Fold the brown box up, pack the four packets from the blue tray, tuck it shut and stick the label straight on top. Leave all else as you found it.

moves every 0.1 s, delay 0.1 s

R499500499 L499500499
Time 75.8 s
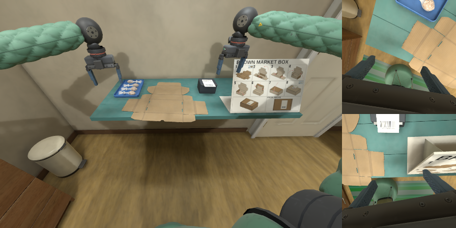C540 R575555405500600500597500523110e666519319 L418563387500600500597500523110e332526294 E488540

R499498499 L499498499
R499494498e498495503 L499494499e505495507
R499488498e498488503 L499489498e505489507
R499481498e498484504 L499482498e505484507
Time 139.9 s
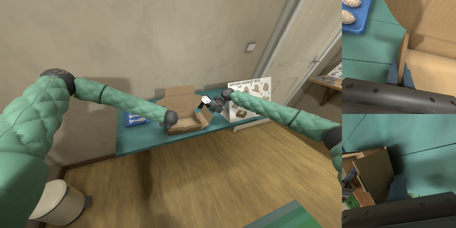C539 R562637413441579486577561519010e663583313 L490643399486579560597500524008e385547356 E504539

R487491496498500510500e492507507
R491493497499500508540
R494494497499500505540
R496495498499500503540
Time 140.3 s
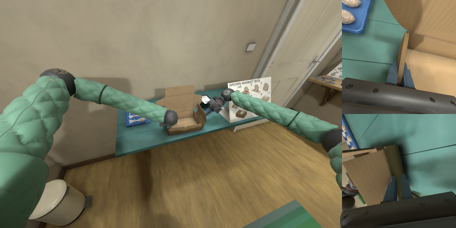C539 R557634411433572483570569517013e662584313 L490643399486579560597499523008e385547356 E504539

R497496499500500502534
hold
hold
hold
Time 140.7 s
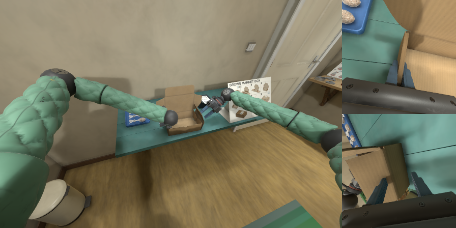C539 R556633411432571483569570517058e662585313 L490643399486579560597500524009e385547356 E504539

hold
hold
R494502497
R487503496500500499495
R483503495
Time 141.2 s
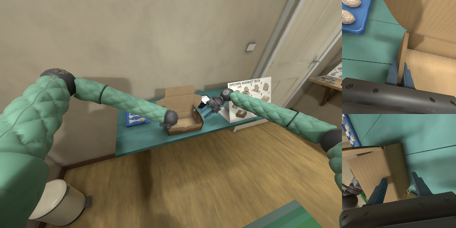C539 R554633411432571483569570517058e662585313 L490643399485579560597500523008e385547357 E504539

R484503495500500499493
R486502496501499497500
R488501496501500496497
R487500496501500496500
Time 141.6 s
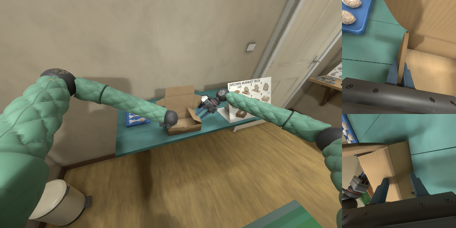C539 R548633410434573483571568518047e660585315 L490643399485579560597500524008e385547357 E504539

R489502496502500495500
R492503497506502492500
R496504499510505490500e499488505
R499504501512506489500e500487504
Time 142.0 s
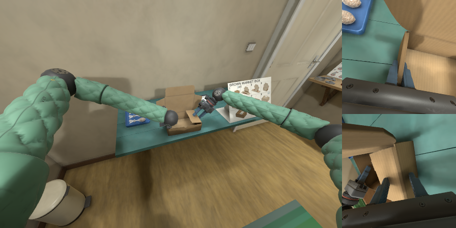C539 R544634409443582493579558520048e660581317 L490643399485579560597500524008e386547357 E504539

R499504501513506488500e499487505
R499505501513505488500
R499507501513504488497
R499508501514503487500
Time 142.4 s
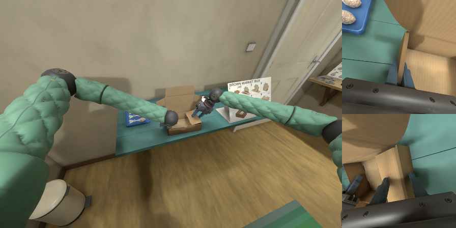C539 R543635410456589511588541523048e661576317 L490643399485579560597500524008e386547357 E504539

R499507501514503486500
R499507501514504486500
R500507501514503487496
R501509501515502490500
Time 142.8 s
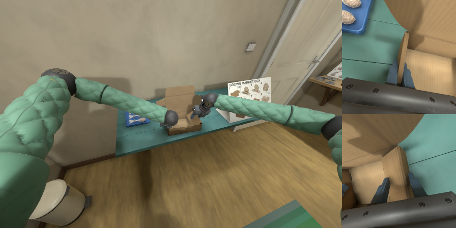C539 R542638411477591535596514524041e659573320 L490643399485579560597500524008e386547357 E504539

R501512502516502493494
R502513503517501496495e496515500
R502513503516500498490e498515498
R504509502509500499500
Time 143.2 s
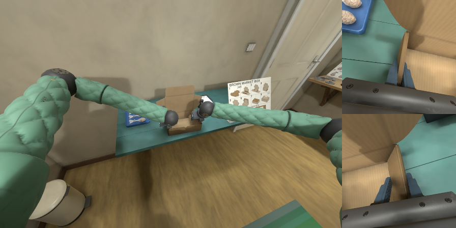C539 R543642412485582555597502525036e660576319 L490643399485579560597501524009e386547357 E504539

R506504501503500500490
R505502500500500501490
R507502501500500500490
R506502500500500500490
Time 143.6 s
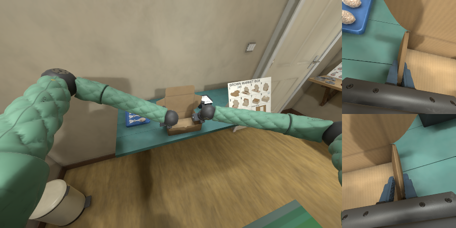C539 R545643413485579560597500525020e661578317 L490643399485579560597500524009e386547357 E504539

R505501500500501500490
R504501500500501500492
R503500500500500500492
R502500500500500500493
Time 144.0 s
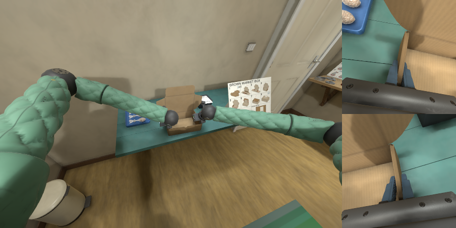C539 R546643413485579560597500524012e662578316 L491643399485579560597500524008e386547357 E504539

R502500500500500499494
R502501500500500499494
R502501499500500500495
hold
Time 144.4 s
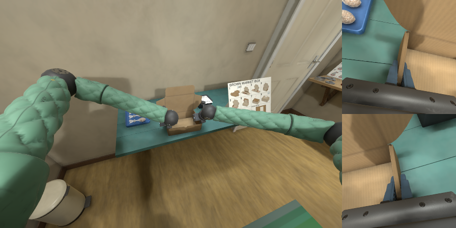C539 R546643413485579559597500525010e662578316 L490643399485579560597500524008e386547357 E504539

hold
R501500500
hold
R501500499500501500508 L501500499500501500508
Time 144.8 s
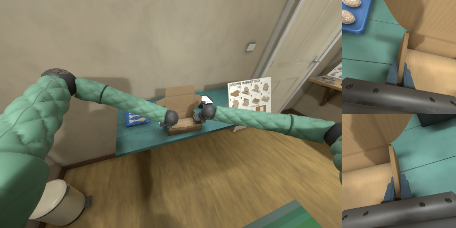C539 R546643413485579559597500525009e662578316 L490643399485579560597500524008e386547357 E504539

R501501499
R500502499 L500501499500500500500
R500503499 L500502499
R500504499 L500503499
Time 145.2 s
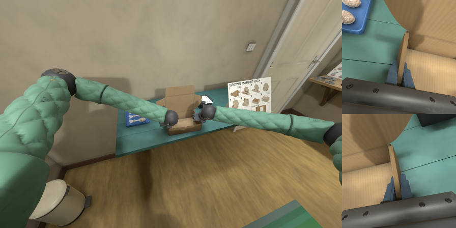C539 R546644413485579560597500524009e662578316 L490643399485579560597500524009e386547357 E504539

R500506499 L500506499
R500509499 L500509499
R500512499 L500512499
R500514499 L500513500
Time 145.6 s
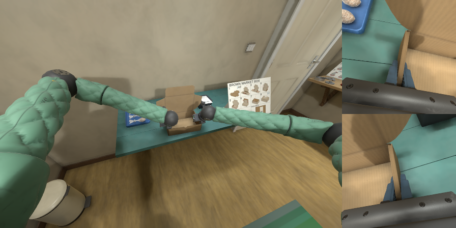C539 R546645414485579560597500524009e661579317 L490645400485579560597500524009e386548358 E504539

R500515500 L500513500
R500516500 L500514500500500500500
R500518500e495509503 L500516500e503509502
R499520500e495509503 L500518500e504509502
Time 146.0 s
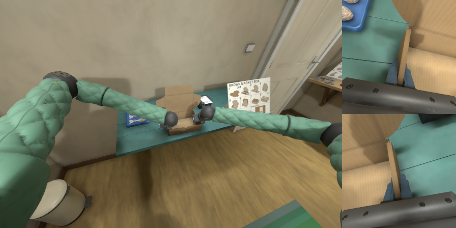C539 R546646414486580558597500524009e660580318 L490646400485580559597500524009e385550358 E504539

R499520501 L500518501
R499519501 L500517501503500501508
hold
L500515502504500501500
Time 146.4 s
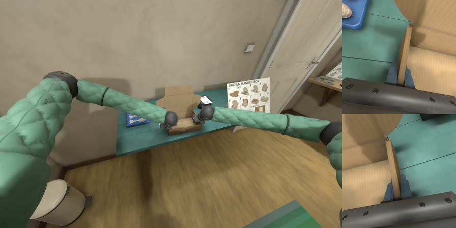C539 R546647414486581557597500524009e660579319 L490647400486581557597500524009e386550359 E504539

hold
L499514502
hold
hold
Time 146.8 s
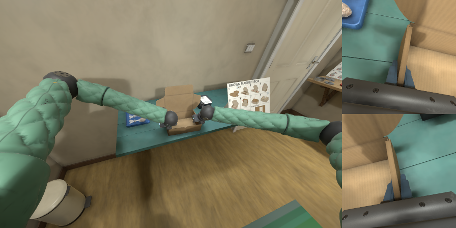C539 R546647414486581556597500524009e660579319 L490647400486581556597500524009e385550359 E504539

hold
hold
hold
hold
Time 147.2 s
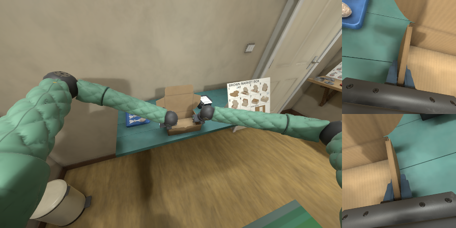C539 R546647414487581556597500524009e660579319 L490647400486581556597500524010e385550359 E504539

hold
hold
hold
L499514502
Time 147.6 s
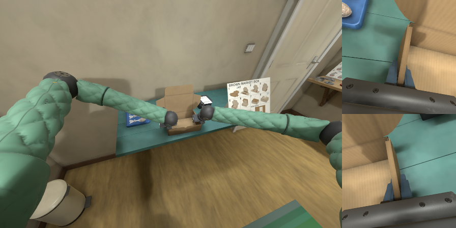C539 R546647414487582556597500524009e660579319 L490647400486581556597500524010e385550359 E504539

hold
hold
hold
hold
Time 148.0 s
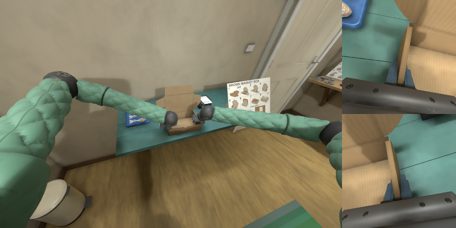C539 R546647414487582556597500524009e660579319 L490647400486582556597500524010e385550359 E504539

hold
hold
hold
hold
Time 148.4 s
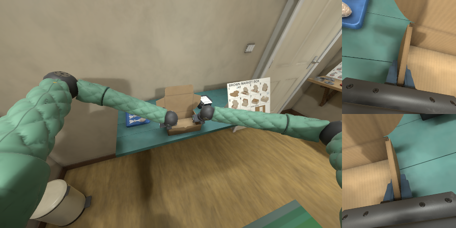C539 R546647414487581556597500524009e660579319 L490647400486582556597500524010e385550359 E504539

R500518502505499501508 L499515502
R500519502
L499516502
hold
hold
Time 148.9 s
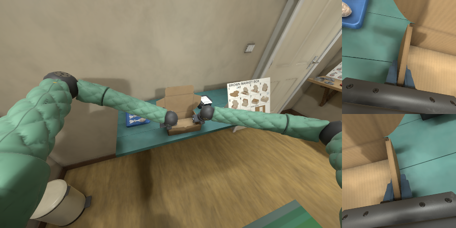C539 R546647414487582556597499524010e659579320 L490648400486582556597500524010e385550359 E504539

hold
hold
hold
hold
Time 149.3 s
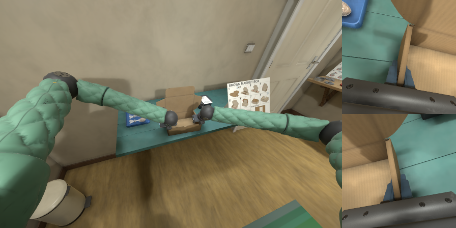C539 R546647414487582556597499524009e659579320 L490648400486582555597500524010e385550359 E504539

hold
hold
hold
hold
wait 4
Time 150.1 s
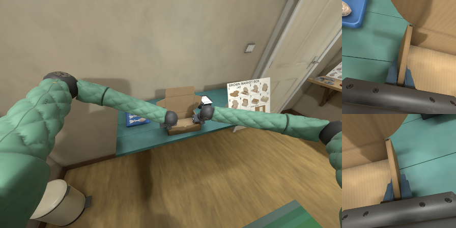C539 R546647414487582556597499524009e659579320 L490648400486582555597500524010e385550359 E504539

R500509503506500502490 L499505503506500502490
R500501503506500502518 L499498503506500502518
R500500503 L499497503
hold
hold
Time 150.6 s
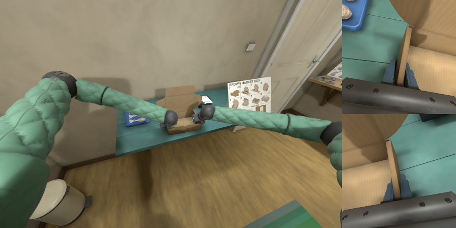C539 R546646414486581557597500524017e660578317 L490646400485581557597500524028e385549357 E504539

R500500498502499501500 L501498498502500500500e500499500
R501487496497499500500e496490507 L502485496497500499500e496490498
R502469495492500498500e494477511 L502470494491500498500e491483494
R502455494488500497500e493469514 L500459492488501497500e486477492
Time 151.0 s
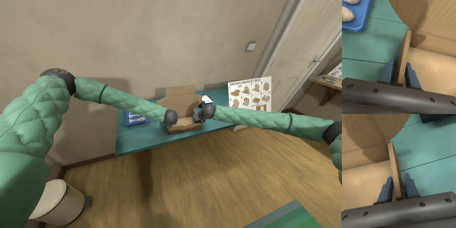C539 R546643413486582556597500525027e661576317 L490642399486581556597500524028e385546356 E504539

R503453493487500497500e492469515 L497459488486502497500e481479489
R506450497491500498500e496472509 L483471482489506499500e469485482
R509449501495500499500e498476505 L469486475492510501500e459492476
R510449502e499478503 L461495476494513502500e455498472
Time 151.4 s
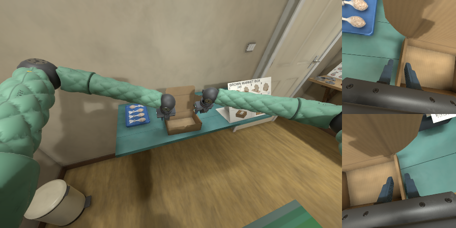C539 R548620411490590542597500524027e661560320 L485626392492591541598501518028e370535347 E504539

R511449503e499479502 L459498482495515503500e456499470
R511453503500499500500e499481502 L462501494495516503500e460501471
R511459504500498500500e498484502 L467500505494516503500e468500475
R508470506500492500500e498490502 L469500515494516503500e477501480
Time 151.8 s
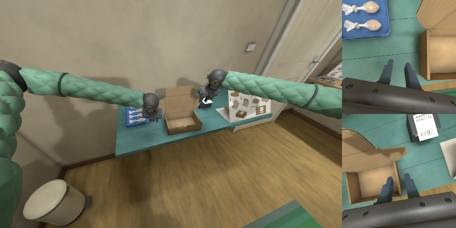C539 R553597413489591541597500526027e664550318 L468625387497594535600505494028e354533335 E504539

R506481507500485500500e497496503 L471501521495517503500e482502484
R504490507500482500500e497501504 L473501525495517503500e486503488
R502496506500482500500e496503505 L474501527495517503500e491503492
R502500506500482500500 L475502527495517503500e494503495
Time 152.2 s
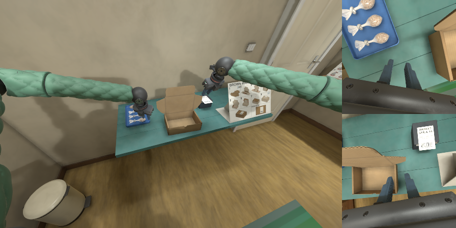C539 R554590416482591538590500543027e665549317 L456625395501596528596508472028e348533329 E504539

R502500506500481500503 L475502527495517503503e496504497
R502501506500481500500 L476502528495516502500e499505500
R501502505500482500500 L476503528495516503500e503506504
R501503505500482500500 L477504528495516503500e506505507
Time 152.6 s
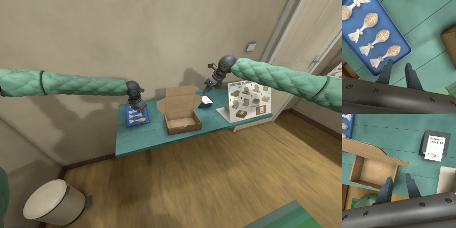C539 R555589419473591531574499567030e665550317 L445625408503598519585507447031e345533326 E504539

R501504506500482500500 L477504529495517503500
R501505506500482500500 L477504529496517503500
R501504505500482500500 L477504528496516503503
R501504505500482500500 L476503529495516503500
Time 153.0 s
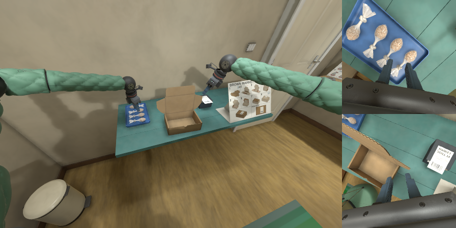C539 R555591422465591522553499585030e663553319 L434627421503599510568505427031e347535328 E504539

R501504505500482501500 L478503529495517503500
R501505505500482500500 L479503527496516503500e518506517
R501505506500482500500 L481502524497514502500
R501504506500482500500e481503519 L488501514498508501500
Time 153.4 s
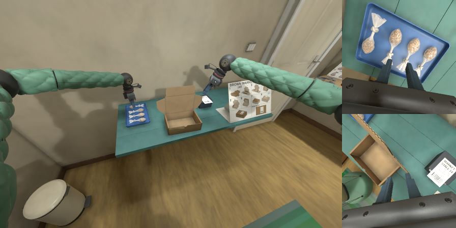C539 R555593425461591511527500596030e660556322 L423629433501600502548501412034e352537333 E504539

R500504505500482500500
R500503505500482500500 L500500499500500501500
R501504505500482500500
R501505505500481500500
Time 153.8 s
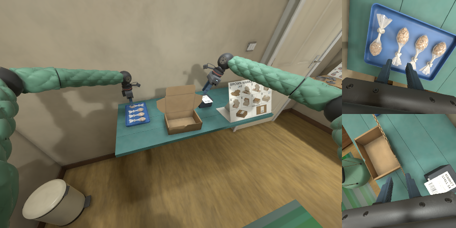C539 R554593428459591498495500600030e653557328 L420628437500600500541500409034e354537335 E504539

R501504505500483500500
R500503503500490500500
hold
hold
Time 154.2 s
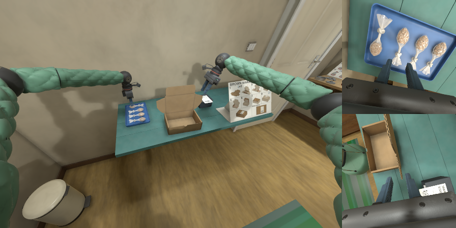C539 R555595430460591490476501597030e649558331 L420628437500600500541500409034e354537334 E504539

hold
hold
L501500499
L501507499
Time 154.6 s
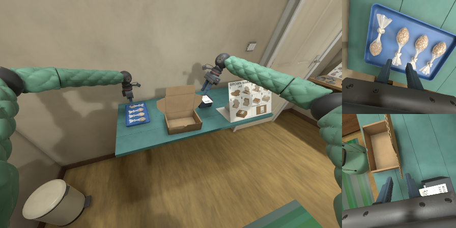C539 R555595430460591490476500597030e649558331 L420628437500600500541500409034e354537335 E504539

L500520499e507513508
L499530499e508517509
L499534500e510519510
L500534499e510522510
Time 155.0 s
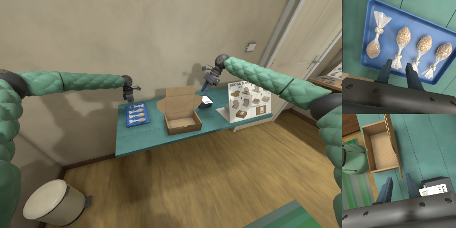C539 R554596430460591490476500597030e649559331 L419639437500600499541500409034e355543336 E504539

L501528499e509518508
L501519498
L501508499
hold
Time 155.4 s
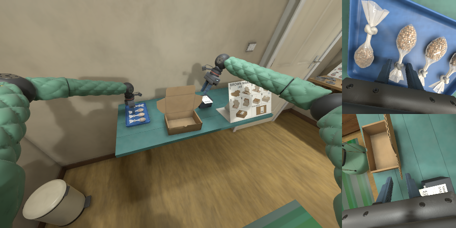C539 R554596430460591490476501597030e649558331 L419649437500600499541499409034e357545337 E504539

hold
L501500498501500500475
hold
L500500499
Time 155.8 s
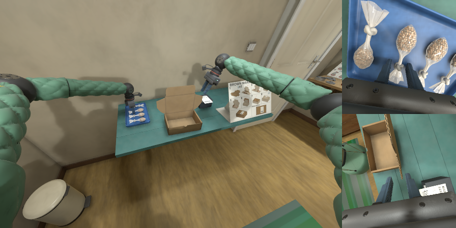C539 R554595430460591490476500597030e649558331 L419649437500600500541500409034e356546337 E504539

hold
hold
hold
L501483499
L502467498
